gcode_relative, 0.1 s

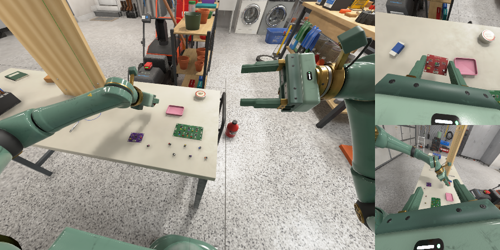R 483 -69 277, 5 98 -19, 90 4 43, 76. L 626 264 74, 74 -3 -67, -11 -99 -7, 54. Camera 195 14 450, 64 12 -76, 19 -98 0

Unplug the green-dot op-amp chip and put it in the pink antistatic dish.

T1 G91 G1 X10.0 Y15.2 Z-5.5 A-3.0 B-0.5 C2.1 S67.2
T2 G91 G1 X-6.3 Y-8.7 Z8.9 A1.4 B-0.4 C-3.8 S43.7
